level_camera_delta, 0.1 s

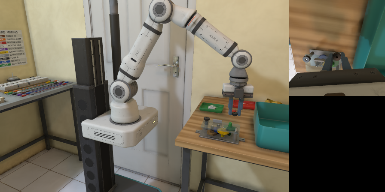R 376 326 799, 0 100 0, 97 0 -25, 24. Base. Camera 1236, -1 29 96, 100 2 0

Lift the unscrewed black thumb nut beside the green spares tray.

R517500553500548500476 B500500500
